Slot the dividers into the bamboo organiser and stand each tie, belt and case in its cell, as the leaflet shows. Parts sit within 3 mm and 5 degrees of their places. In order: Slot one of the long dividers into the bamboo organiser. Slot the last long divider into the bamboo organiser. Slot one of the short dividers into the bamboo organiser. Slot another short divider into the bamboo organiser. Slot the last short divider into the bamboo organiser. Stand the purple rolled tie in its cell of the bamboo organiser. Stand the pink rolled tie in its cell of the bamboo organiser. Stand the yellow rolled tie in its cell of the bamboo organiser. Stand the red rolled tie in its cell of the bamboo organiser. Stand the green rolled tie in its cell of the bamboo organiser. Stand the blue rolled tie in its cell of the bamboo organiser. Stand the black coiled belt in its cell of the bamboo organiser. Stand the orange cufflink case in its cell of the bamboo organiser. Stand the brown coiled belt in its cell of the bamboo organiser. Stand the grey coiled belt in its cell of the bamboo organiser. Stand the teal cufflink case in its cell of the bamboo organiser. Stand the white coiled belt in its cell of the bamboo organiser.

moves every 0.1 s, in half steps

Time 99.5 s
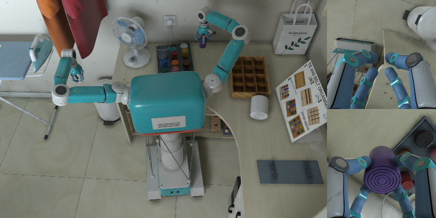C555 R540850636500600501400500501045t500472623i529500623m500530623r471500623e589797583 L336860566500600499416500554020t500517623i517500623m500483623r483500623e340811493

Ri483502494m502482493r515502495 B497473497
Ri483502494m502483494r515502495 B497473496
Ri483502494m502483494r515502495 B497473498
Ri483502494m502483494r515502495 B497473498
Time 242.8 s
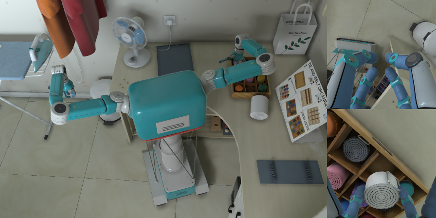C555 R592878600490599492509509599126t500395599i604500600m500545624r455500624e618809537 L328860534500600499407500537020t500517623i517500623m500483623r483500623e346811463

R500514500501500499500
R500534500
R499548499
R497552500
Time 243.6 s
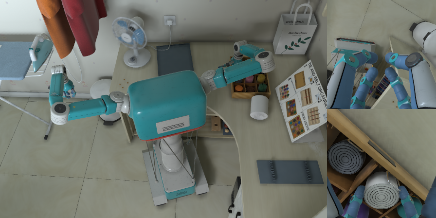C555 R592892600491599492510509599126t500395599i604500600m500545624r455500624e618810542 L328860533500600499407500537020t500517623i517500623m500483623r483500623e346811463

hold
R501514499
R501530499
R499534499
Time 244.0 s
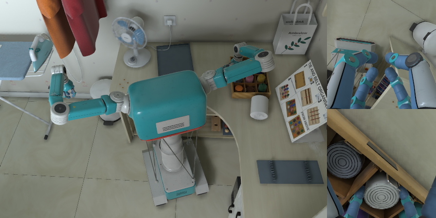C555 R592897600491599492510509599126t500395599i604500600m500545624r455500624e618810543 L328860534500600499407500537020t500517623i517500623m500483623r483500623e346811463

R499526499
R500514497
R501502499
hold
hold
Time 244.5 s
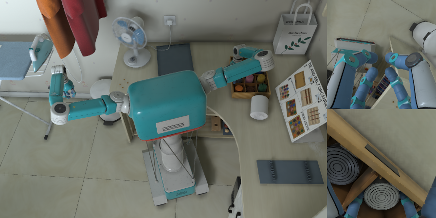C555 R592900600491599492510509599126t500395599i604500600m500545624r455500624e618811545 L328860533500600499407500537020t500517623i517500623m500483623r483500623e346811463

Rm500504500r496500500
Rm500507500r493500500
Rm500509500r491500500
Rm500508499r491500499
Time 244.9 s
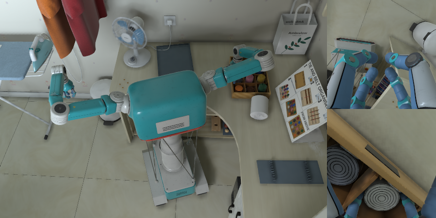C555 R592900599491599492510509599126t500395599i604500600m500550624r451500625e618811545 L328860533500600499407500537020t500517623i517500623m500483623r483500623e346811463

Rr491500499
Rm500505499r493500499
Rm500504498r494500498
Rm500503498r496500498
Rm500502499r497500498
hold
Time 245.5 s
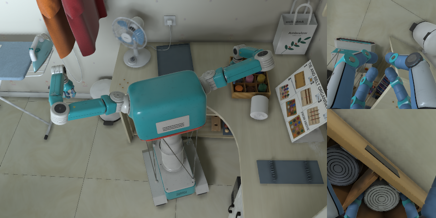C555 R592900599491599492510509599126t500395599i604500600m500548623r453500623e618811545 L328860533500600499407500537020t500517623i517500623m500483623r483500623e346811463

Rm500503501r496500500
Rr495500501
R503496503m500502501r496500501
R503482503m500502501r496500501
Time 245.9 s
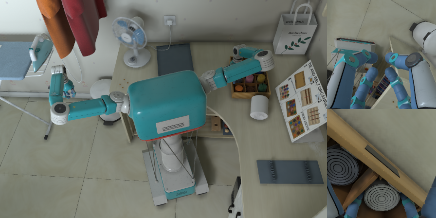C555 R592899600491599492510509599126t500395599i604500600m500549624r452500625e618811545 L328860533500600499407500537020t500517623i517500623m500483623r483500623e346811463

R503466503m500501501
R501458501
R501454499m500500499r499500500
R500440497500502500500r501500499
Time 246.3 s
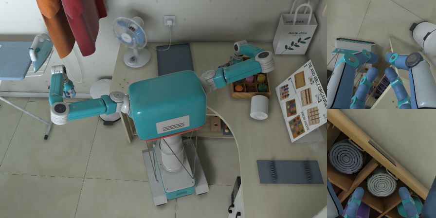C555 R592892600491599492510509599126t500395599i604500600m500550625r449500625e618809541 L328860533500600499407500537020t500517623i517500623m500483623r483500623e346811463

R500424497501506499500e502500472
R500412497501516499500m500500499r501500499
R503408494503526497500r500500499
R503422491501532496500
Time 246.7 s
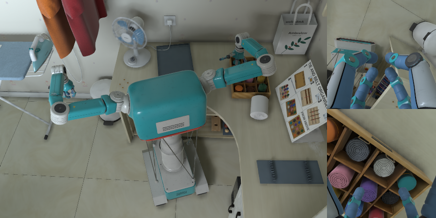C555 R593872599492600495524506597126t500395599i604500600m500549623r451500624e618809534 L328860534500600499407500537020t500517623i517500623m500483623r483500623e346811463

R503440491501534496500
R501456493501536496500
R501466493503536494500
R501474493503534494500
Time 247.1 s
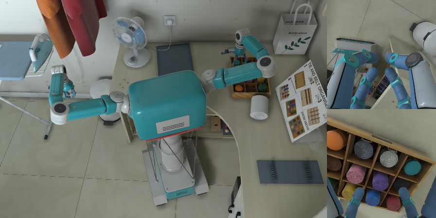C555 R593864598495600498548504587126t500395599i604500600m500549623r450500623e618807530 L328860533500600499407500537020t500517623i517500623m500483623r483500623e346811463

R504480493503534494500
R504484493501534496500
R501488493500532494500
R500490494498526496500
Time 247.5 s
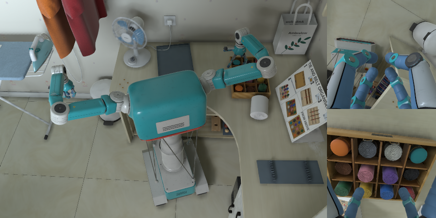C555 R593861596499600500566501575126t500395599i604500600m500549623r450500623e617806528 L328860533500600499407500537020t500517623i517500623m500483623r483500623e346811463

R501494496500518497500
hold
hold
hold
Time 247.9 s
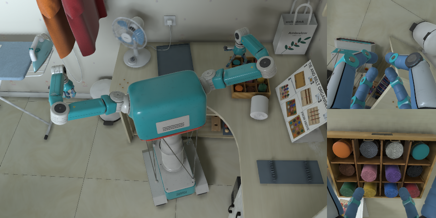C555 R594861596500600500572500569126t500395599i604500600m500549623r450500623e617806528 L328860533500600499407500537020t500517623i517500623m500483623r483500623e346811463

hold
hold
hold
hold
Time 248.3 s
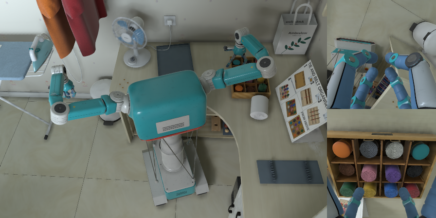C555 R594861596500600500572500569126t500395599i604500600m500549623r450500623e617806528 L328860533500600499407500537020t500517623i517500623m500483623r483500623e346811463

hold
hold
hold
hold
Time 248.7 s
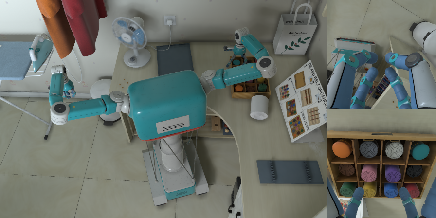C555 R594861596500600500572500569126t500395599i604500600m500549623r450500623e617806528 L328860533500600499407500537020t500517623i517500623m500483623r483500623e346811463

done
